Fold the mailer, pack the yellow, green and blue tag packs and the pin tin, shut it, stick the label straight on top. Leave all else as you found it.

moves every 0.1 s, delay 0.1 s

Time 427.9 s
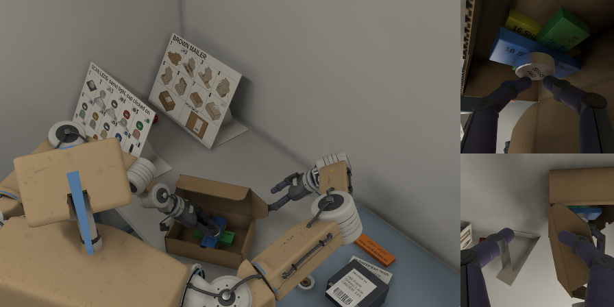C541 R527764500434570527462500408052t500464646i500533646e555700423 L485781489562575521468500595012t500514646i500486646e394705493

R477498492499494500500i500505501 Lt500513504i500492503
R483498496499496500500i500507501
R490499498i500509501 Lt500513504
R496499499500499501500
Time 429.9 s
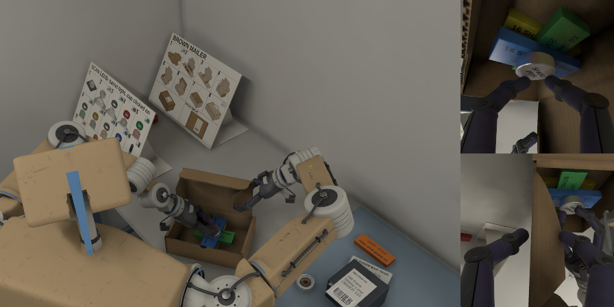C541 R507764501432571520472500404035t500482646i500534647e551700428 L486781490562575521468500595016t500517646i500484647e394705493

Rt500505500
Rt500502499i500497500 Lt500503502i500496502
Rt500514493i500477494 Lt500503502
Rt500524486i500459485 Li500497502
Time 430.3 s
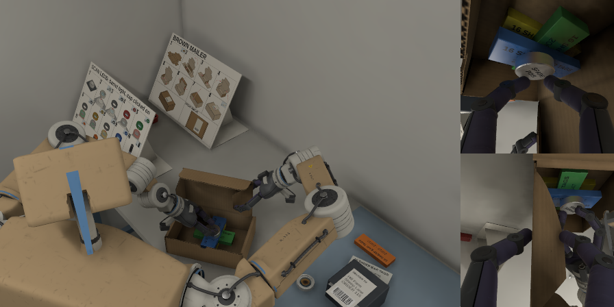C541 R507764501432571520471500404031t500487647i500534647e551701428 L485781490562575521468500595016t500516646i500484647e394705493

Rt500529481i500454478 Lt500503502
Rt500522486i500471487 Li500498502
Rt500521486 Lt500503502
Rt500514492i500484493 Li500499501
R502497496t500503498i500496498 Lt500502501
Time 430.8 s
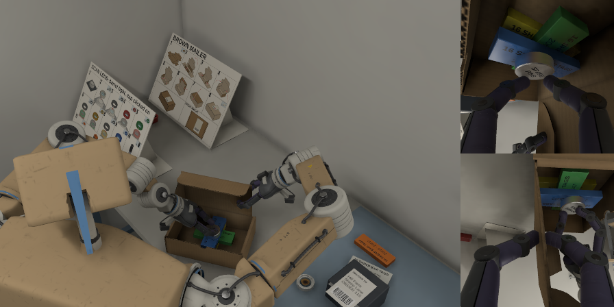C541 R507764501432571520471500404002t500497642i500515642e551701428 L485780490563575521468500595015t500516647i500484647e394705493

R503497493t500498500i500501500 Li500499501
R504498490t500497500i500503500 Li500500501
R504498488t500492500i500507501
R503499486t500473501i500524503 Li500501501
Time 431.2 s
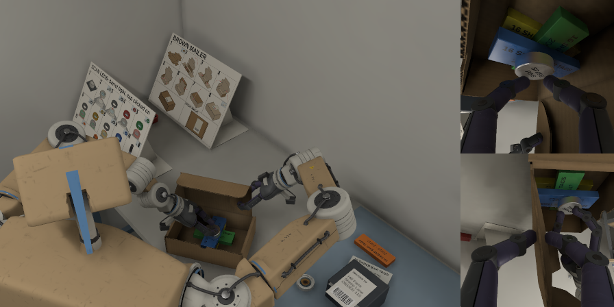C541 R508764499432571520471500404010t500491644i500517643e553700426 L485780490563575521468500595015t500516646i500484647e394705493

R505499486t500458500i500541502e506495490
R511499486t500454497i500544500e507495489
R518499487t500472498i500522500 L497510499t500501500
R527499488t500496500i500501500 L497503499
